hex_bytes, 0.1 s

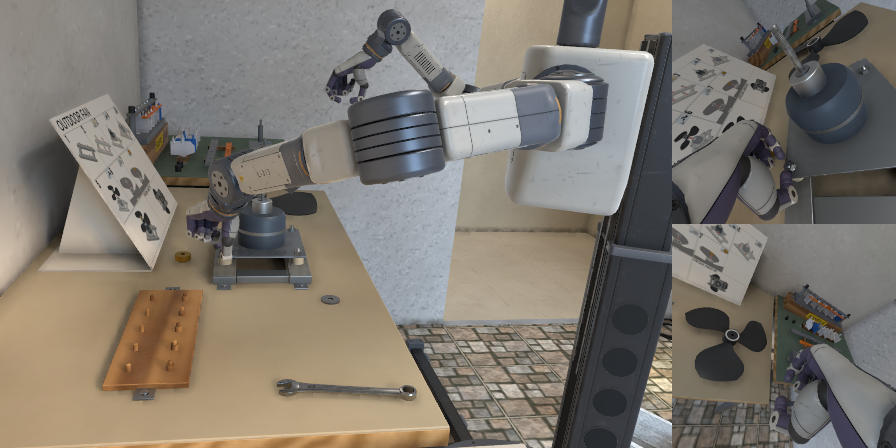R 34 155 1490, 0 100 0, -97 0 23, 10, tips 17 29 107, 17 65 108, 6 44 74, -10 40 66, -21 39 60. L -190 383 972, -8 99 12, 51 15 -85, 7, tips 17 -31 106, 18 -63 108, 7 -43 74, -10 -40 66, -22 -39 59. Base. Camera 414, 2 31 95, 100 -6 0

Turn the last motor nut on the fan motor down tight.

800800800800800800E408008008008008008008008008008008008008008008007E67D97FF7C47F1803EDF800800800800800800800800800800800800800800800800800800
